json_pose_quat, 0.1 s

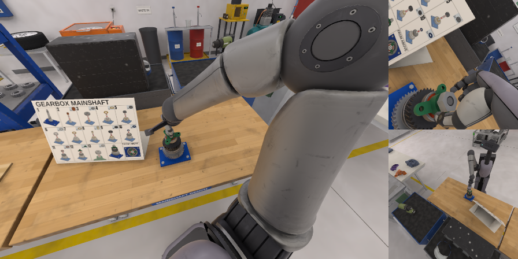R 462 -163 185, -1 0 -100, 99 -17 -1, 27, tips 13 12 104, 12 67 105, 6 37 62, -8 34 55. Base. Head -35 48. Camera 114 -45 584, 55 -39 -74, -57 -82 0
{"arm": {"position": [0.462, -0.163, 0.185], "rotation": [0.004, -0.764, -0.646, 0.002], "gripper": 0.027, "thumb": [0.013, 0.012, 0.104], "index": [0.012, 0.067, 0.105], "middle": [0.006, 0.037, 0.062], "ring": [-0.008, 0.034, 0.055]}, "base": [0.000, 0.000, 0.000], "head": [-0.613, 0.837]}

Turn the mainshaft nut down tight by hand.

{"arm": {"position": [0.463, -0.165, 0.185], "rotation": [0.000, -0.578, -0.816, 0.001], "thumb": [0.013, 0.011, 0.104]}, "head": [-0.610, 0.836]}
